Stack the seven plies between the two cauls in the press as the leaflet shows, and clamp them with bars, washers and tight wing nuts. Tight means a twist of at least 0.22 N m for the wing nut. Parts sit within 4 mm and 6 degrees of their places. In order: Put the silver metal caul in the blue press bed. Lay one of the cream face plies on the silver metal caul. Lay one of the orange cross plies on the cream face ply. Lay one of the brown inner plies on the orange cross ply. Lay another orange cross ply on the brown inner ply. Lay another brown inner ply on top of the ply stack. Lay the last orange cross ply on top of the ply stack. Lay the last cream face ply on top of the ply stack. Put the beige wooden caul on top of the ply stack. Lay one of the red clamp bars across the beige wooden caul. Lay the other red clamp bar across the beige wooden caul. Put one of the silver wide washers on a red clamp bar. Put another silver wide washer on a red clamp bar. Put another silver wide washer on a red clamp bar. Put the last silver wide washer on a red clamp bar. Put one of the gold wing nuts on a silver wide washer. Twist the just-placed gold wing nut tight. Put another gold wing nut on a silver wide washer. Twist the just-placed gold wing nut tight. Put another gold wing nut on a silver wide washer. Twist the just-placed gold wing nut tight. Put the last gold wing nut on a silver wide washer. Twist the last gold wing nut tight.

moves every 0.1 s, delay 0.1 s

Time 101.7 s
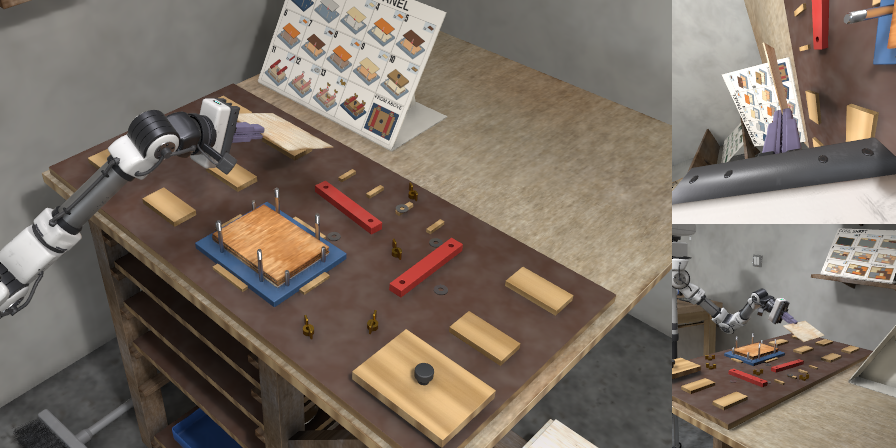C539 R467696556564539566473592472000e363727485

R496496445497501503500
R496496445497501503500
R495497446
R496497450498500502500
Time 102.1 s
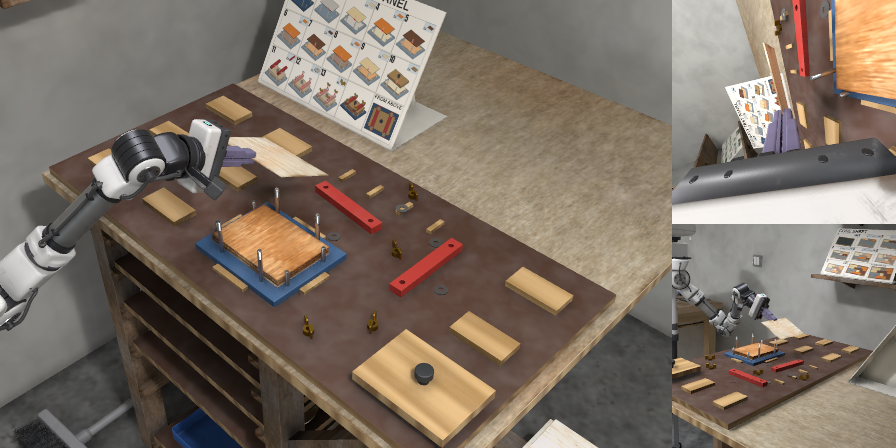C539 R465695535563543564470590469000e363730482

R497499454
R497501456
R497504459
R498510468501500499500
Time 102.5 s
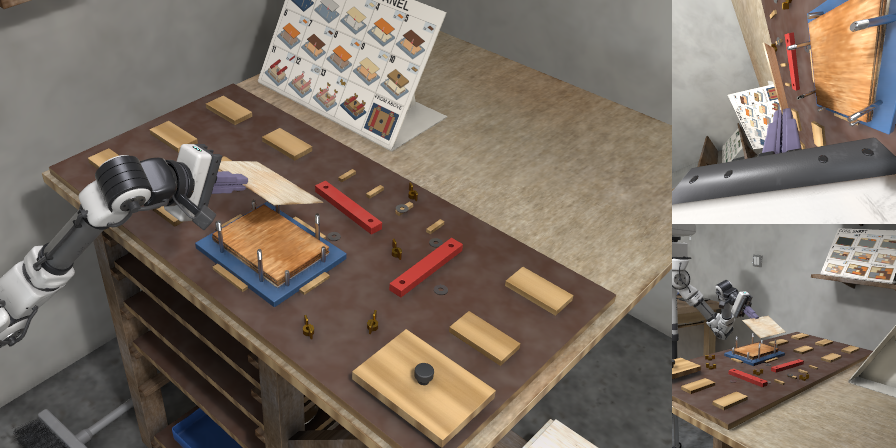C539 R464695514563544564469590468000e365735477

R499518479502500498500
R501525491503500497500
R502529498503500497500e488523456
R502526501503500497500e489517462
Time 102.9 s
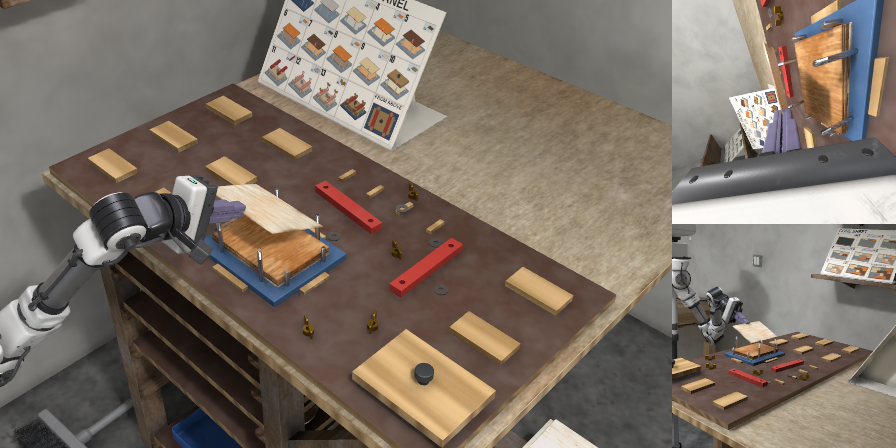C539 R464705509564540566472592472000e362745461

R501518501e491511473
R501510500501500499500
hold
hold
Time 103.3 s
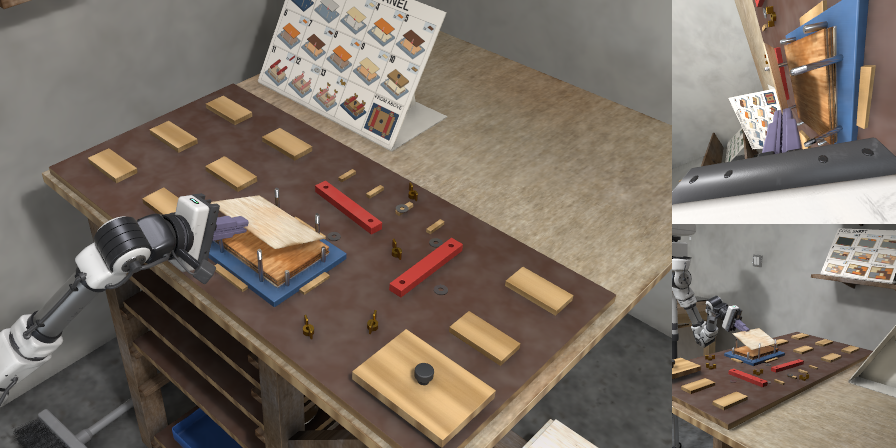C539 R464710509565537566474593474000e360748453

hold
R501504501
R502509503500500501500
R502511503
R501510501500500500513
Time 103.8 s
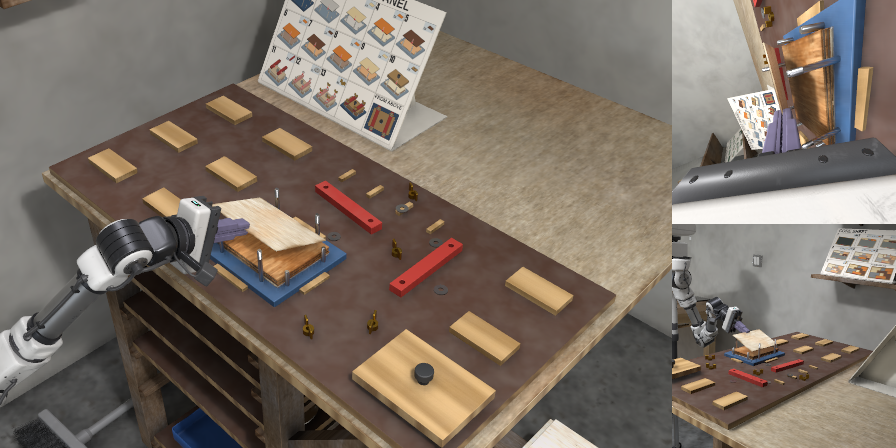C539 R464712510565537566474593473000e360748453

R501506500
hold
hold
hold
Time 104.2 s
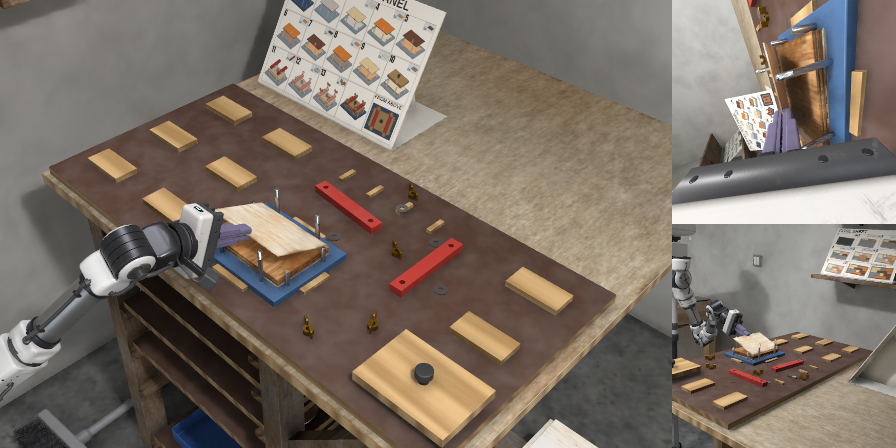C539 R465714510565537566474593473004e358748452

hold
R500501500
R499505500498500502500
R499511499496500504500
R499516498494500506500
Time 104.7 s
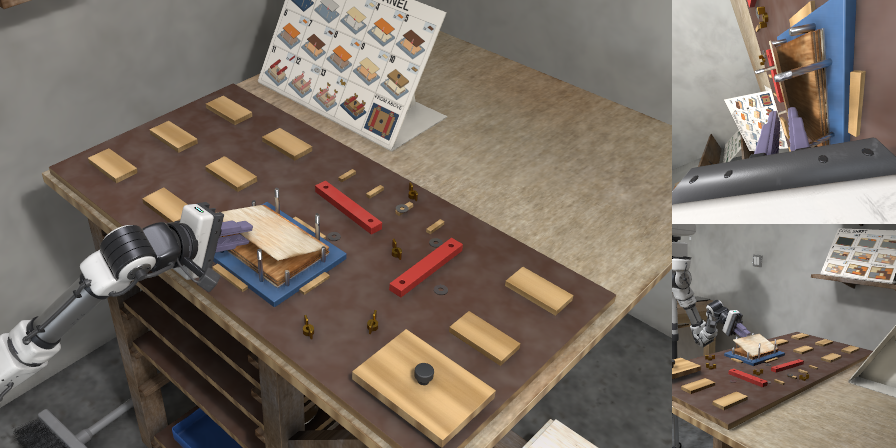C539 R465715510564539566473592473014e358748452

R497518498493500507500
R496513497495500505500e502501499
R495507495
R494502494499500501500
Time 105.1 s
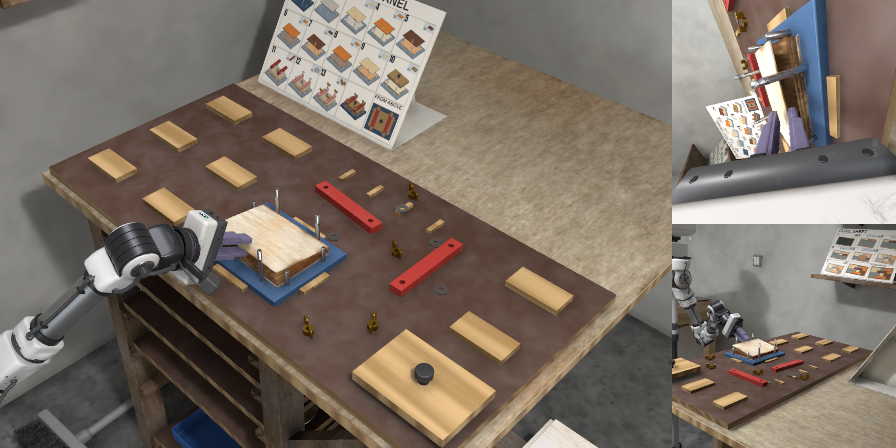C539 R463722509561549562465587465014e359748452

R494498494
R496494496
R498491499
R500493500
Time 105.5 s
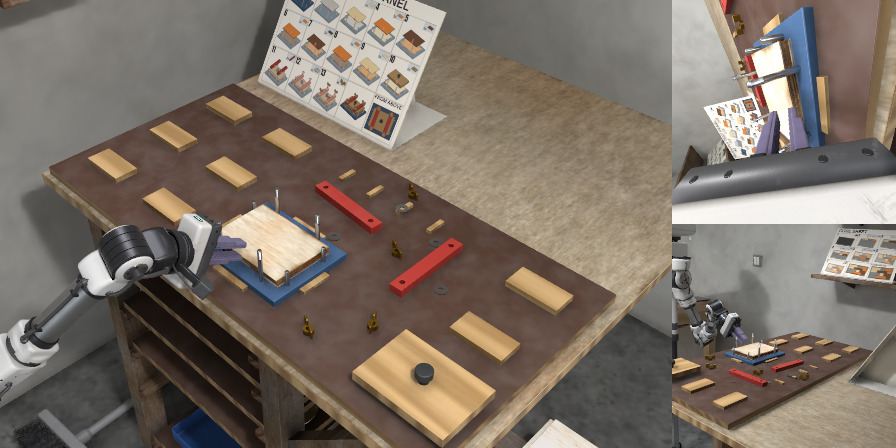C539 R461720507560550562465587464014e359748453

hold
hold
R500500500
R500499500
R500496500497500503500
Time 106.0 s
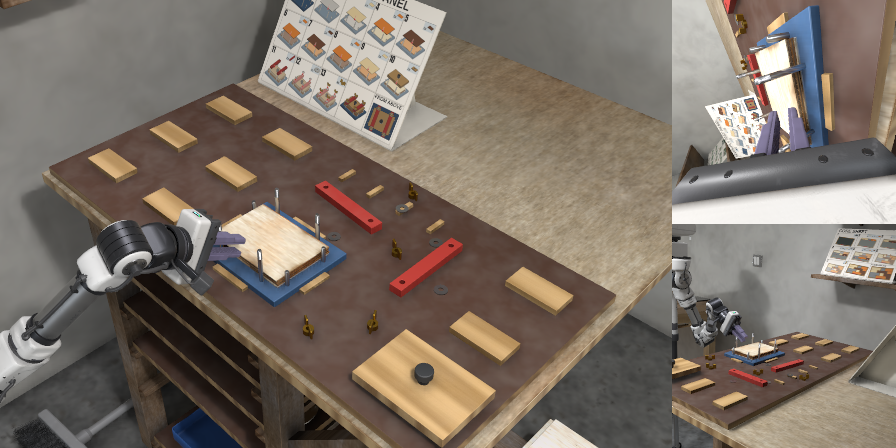C539 R461719507560550562465586464014e359748453

R500492501493500507500
R500487501488500512500e522475556
R500482501485500515500e523458574
R502479499484499515539e527450572
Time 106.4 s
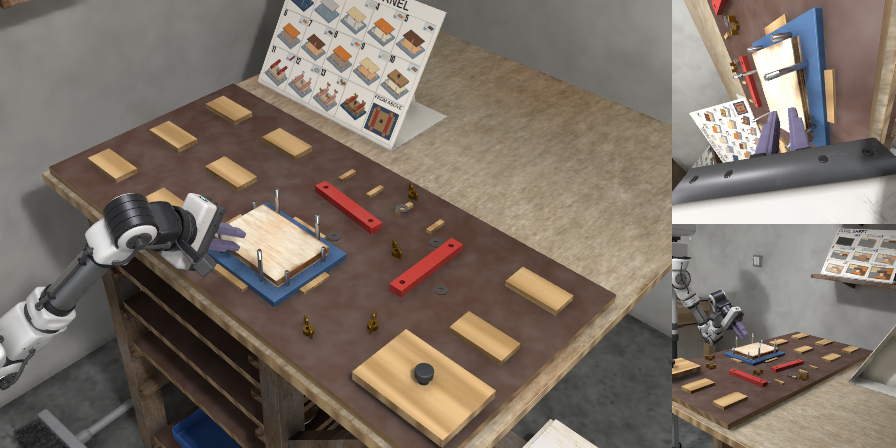C539 R462714507552568553453574452014e368738473

R504480496484497515500e528448560
R506482493484496514500e521438556
R511487487482492513500e515425554
R515493479481486513500e519422545
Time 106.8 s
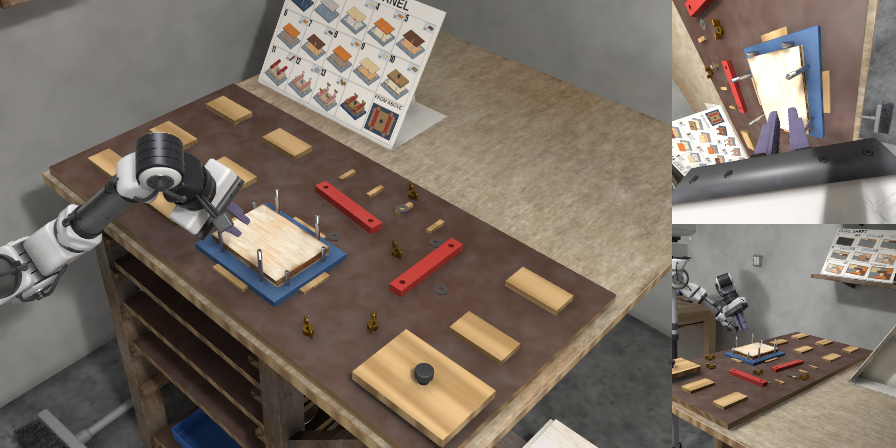C539 R464706505536585539444553436016e376721492

R520497472480482513500e530430531
R524500467479479513500e540445517
R528501464479477511500e544457507
R532500462480476510500e542460502
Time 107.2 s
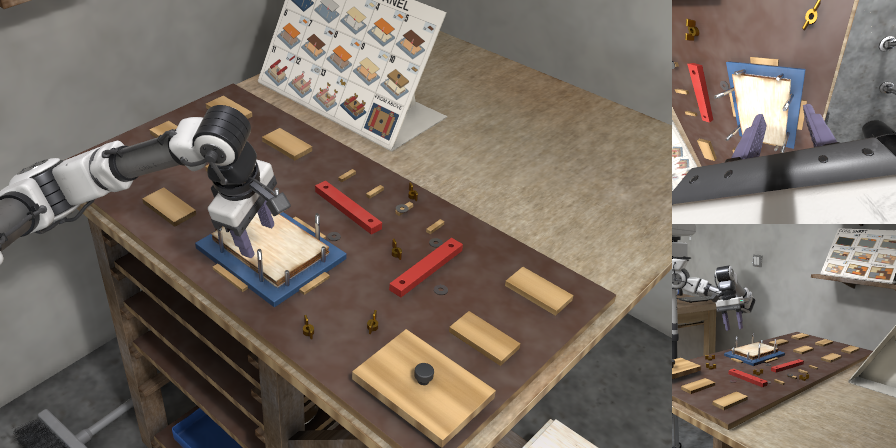C539 R475705491509598515462517409053e392687507

R536500462485475507500e541459498
R539500463491475504500e538457495
R541502464495475501500e537458491
R542502465498475500500
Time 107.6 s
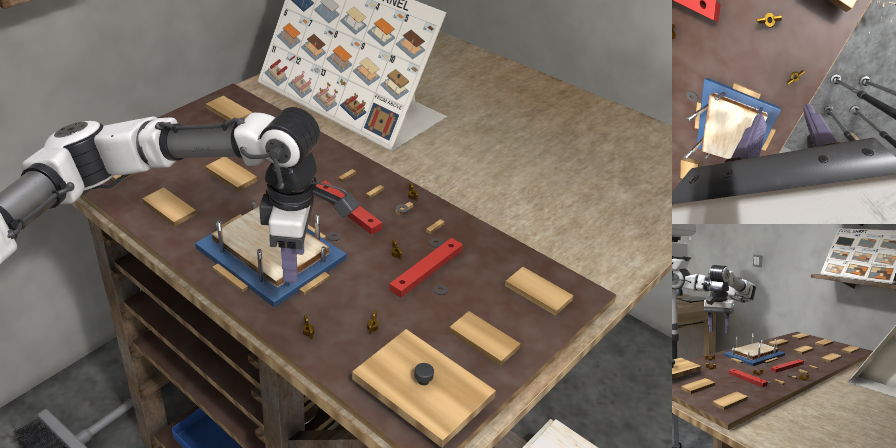C539 R489705477499600501492501400053e406674506

R543502466500475499500e541466481
R544503466500476499500e540471478
R543501467501476499500
R543502465500476499500
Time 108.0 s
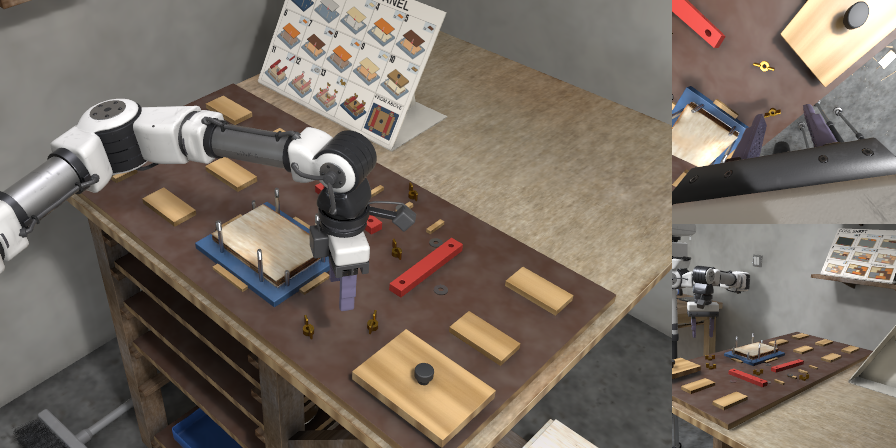C539 R507705462499600500527500404053e423660498

R544502466500475499500
R543502466500476499500e540498464
R539504468501478500500e537497462
R535507473501481499500e530500466
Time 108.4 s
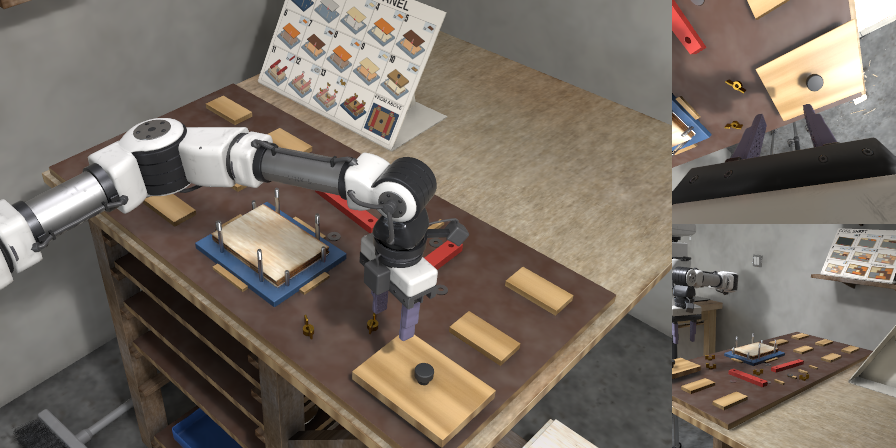C539 R527706446499600500562500422053e445659480

R524512481500486499500e520503476
R512515491500493499500e509506489
R504514499
hold
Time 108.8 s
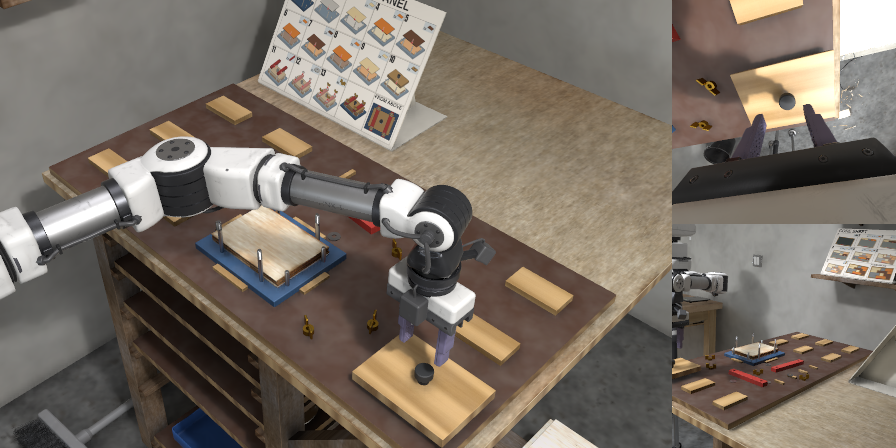C539 R534711441500600500572500430053e450661473

R500502501
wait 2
R500500500
R500501500500500500492
R501505499
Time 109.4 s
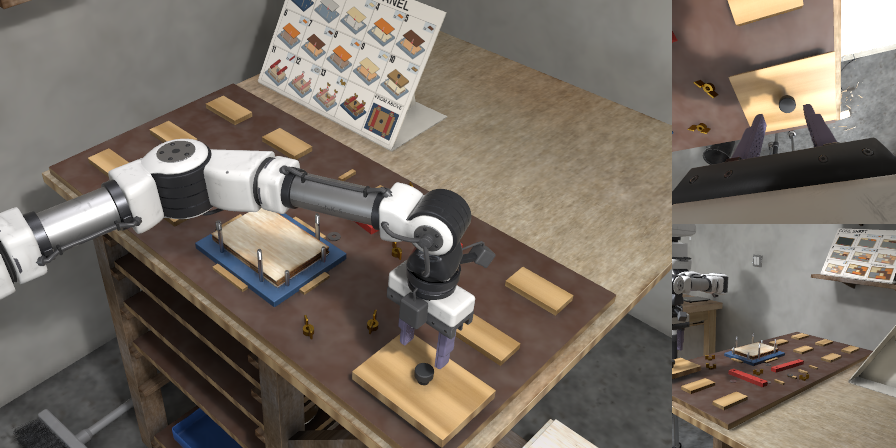C539 R534711441500600500572500430053e450661473

R502510498
R502515497500501500500
R502518497
R501518498
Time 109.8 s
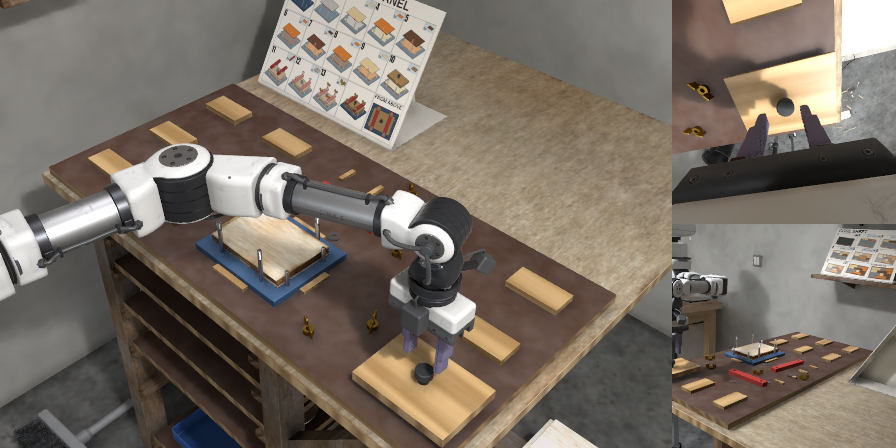C539 R534716440500600500571500430045e451664472

R500516500
R500514500
R500511500
R500506500
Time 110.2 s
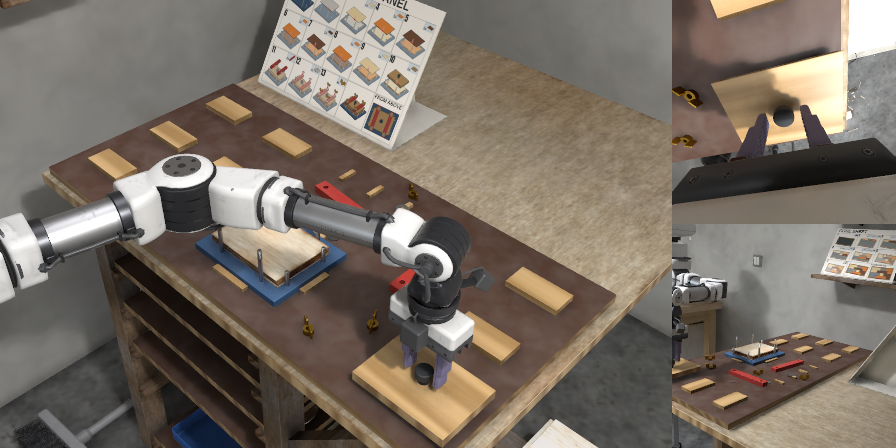C539 R535723440500600500571500430045e451668472

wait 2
R500500500500500500460
R500500500500500500460
R500500500500500500460
hold
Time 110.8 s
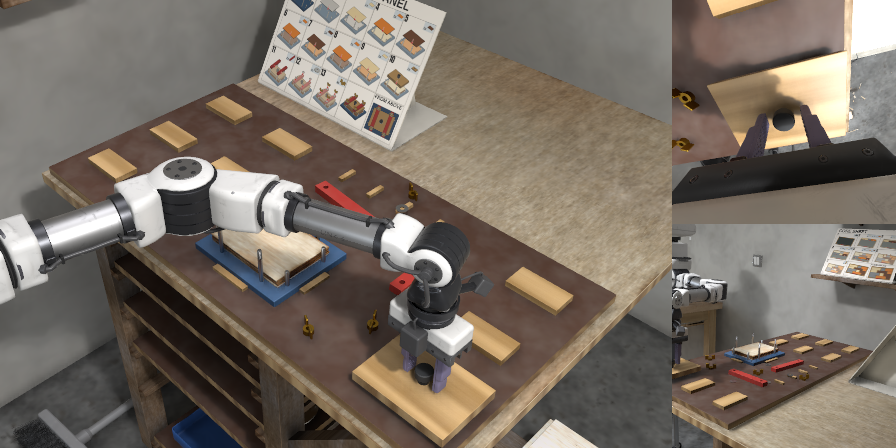C539 R535724440500600500571500430044e451668472

hold
R500500500500500500471
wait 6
R500492500
R500483500e501489500
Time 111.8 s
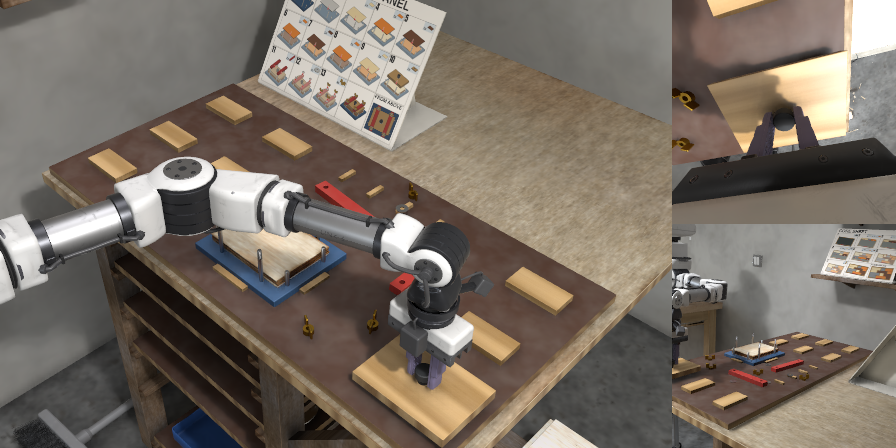C539 R535724440500600500571500430027e451668472

R499467502e501480500
R497455505e498476502
R489453514e491478511
R481459524e483481520
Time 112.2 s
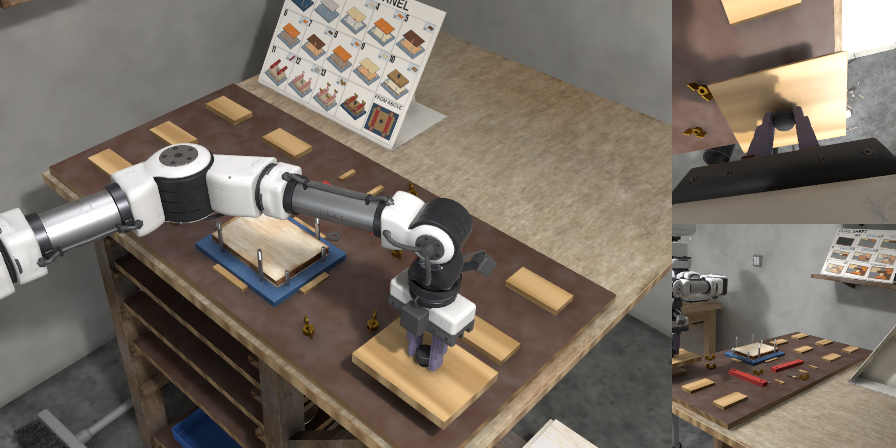C539 R534709441500600500571500430027e449659474

R474473534e474487529
R469486540e469494533
R466494543e465499534
R466498543e463501532
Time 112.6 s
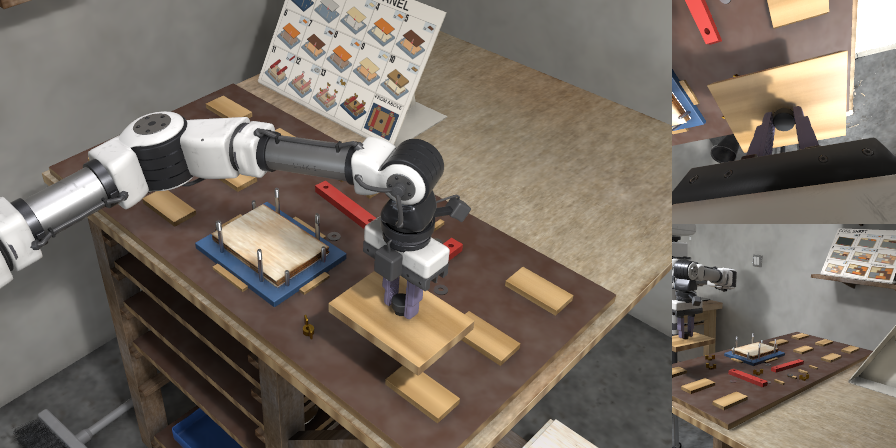C539 R522699456500600500571500430027e436656488

R466499543e463503529
R466499543e463503526
R466500543e460502524
R466499543e461501521
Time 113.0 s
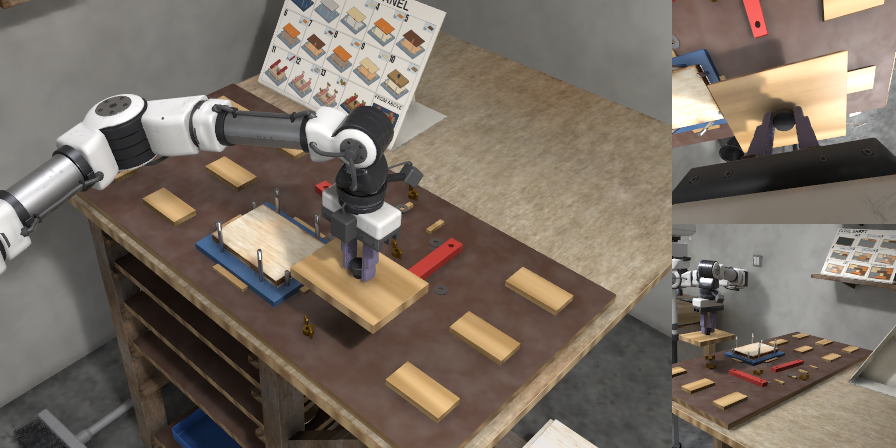C539 R508699474500600500571500430027e420657499

R466499543e462500518
R466499543e462502516
R466499544e461503514
R466499543e462503512
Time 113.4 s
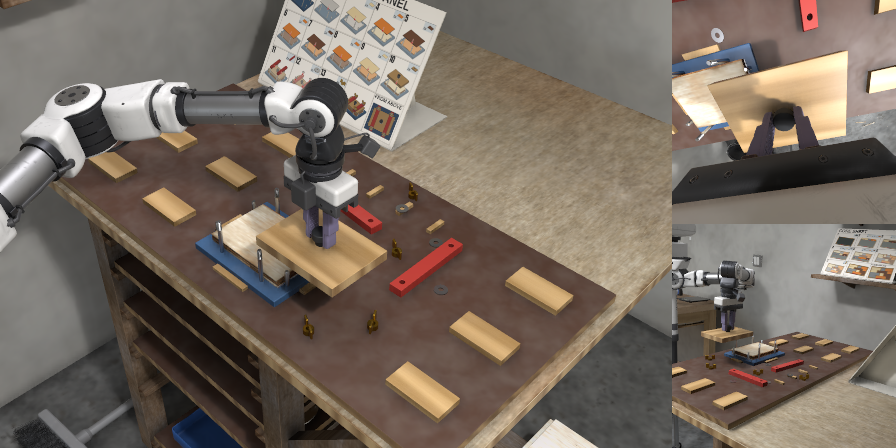C539 R493699492500600500571500430027e403658506

R466500543e465501509
R467500542e467500507
R470501539e470502505
R474501534e476504504
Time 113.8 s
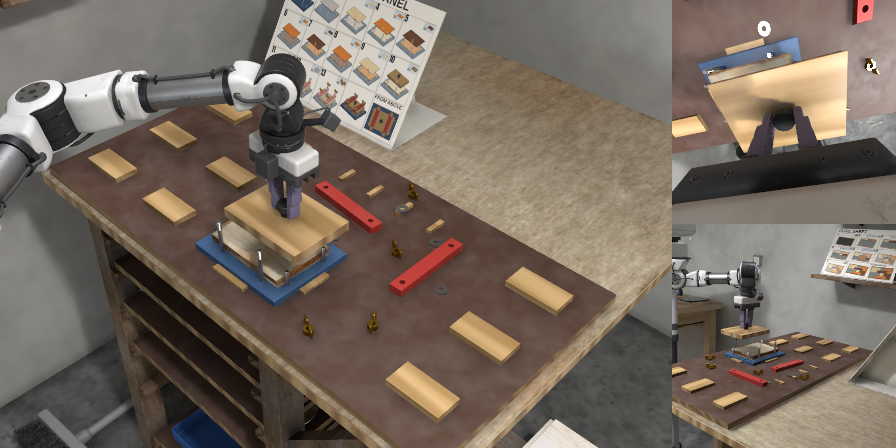C539 R481700508500600500571500430027e392659509

R483508521e483505502
R492511510
R498508503
R500501501
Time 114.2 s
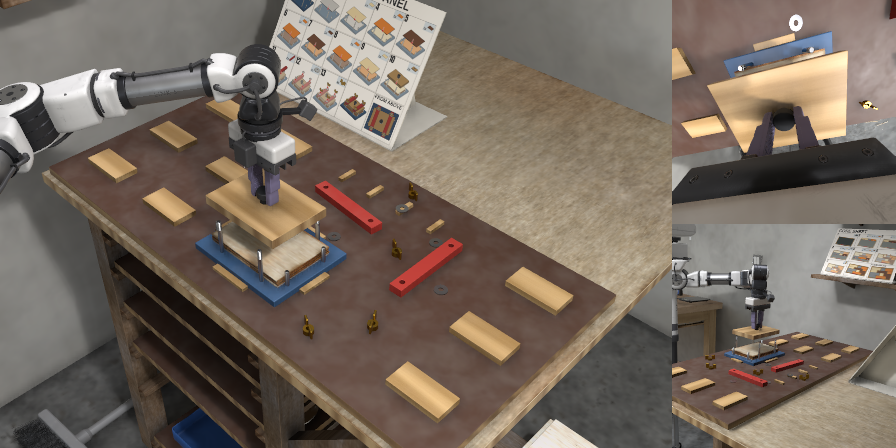C539 R473703518500600500571500430027e384661510

hold
hold
R502504498e502498501
R504508497
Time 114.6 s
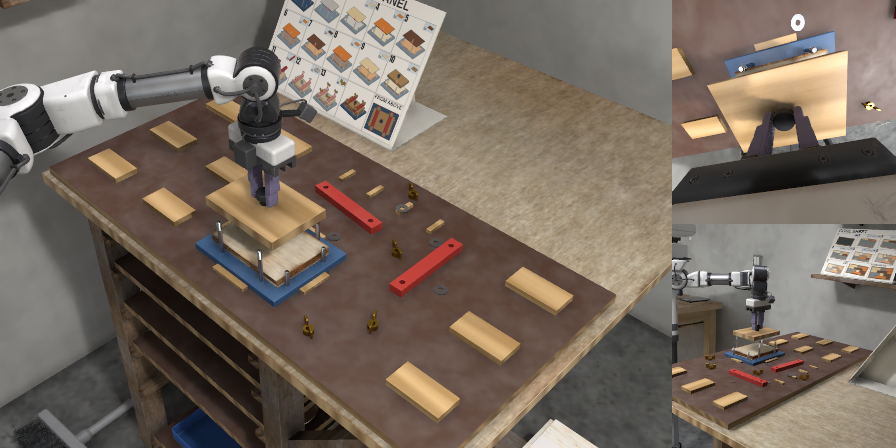C539 R473703518500600501571500430027e384661510

R504510497
R501512499
R500512500
R499515500
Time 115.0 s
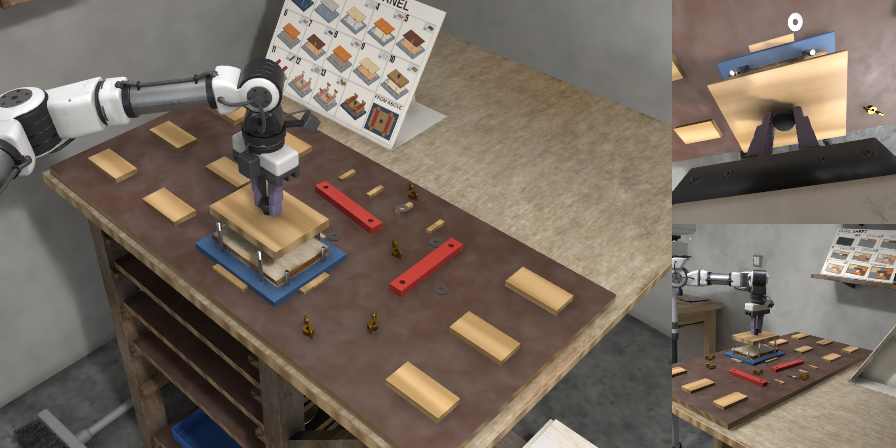C539 R474708517500600501571501430027e385662510

R500518500
R500519500
R500517499
R500513499e500504500
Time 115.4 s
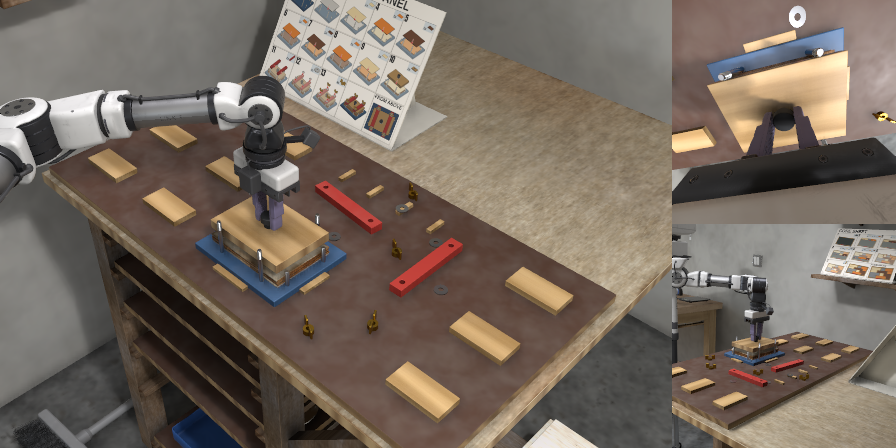C539 R474717517500600501571501430027e385668510

R500507500
hold
hold
R500501500500500500517
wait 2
